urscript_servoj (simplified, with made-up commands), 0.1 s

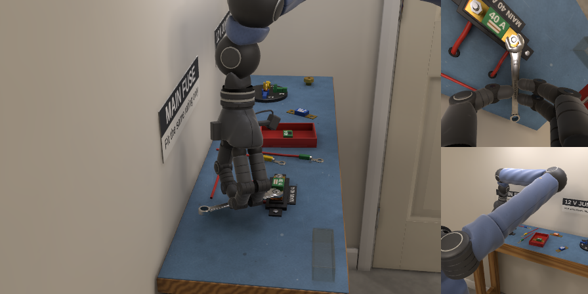R joints 108 18 -101 96 -71 19 45, 765 86 31, -1 19 -98, -58 80 16, 5, tips 0 -13 159, 15 14 161, -15 15 162. Torso joints 517. Camera 618 902 550, 19 -88 -44, -98 -19 -3
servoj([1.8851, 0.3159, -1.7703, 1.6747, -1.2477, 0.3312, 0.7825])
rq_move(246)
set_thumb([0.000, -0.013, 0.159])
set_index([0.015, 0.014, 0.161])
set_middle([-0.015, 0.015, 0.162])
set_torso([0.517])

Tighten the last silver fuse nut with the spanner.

servoj([1.8991, 0.3147, -1.7882, 1.6673, -1.2409, 0.3380, 0.8188])
rq_move(255)
set_thumb([0.000, 0.004, 0.145])
set_index([0.015, -0.004, 0.151])
set_middle([-0.015, -0.004, 0.150])
set_torso([0.516])
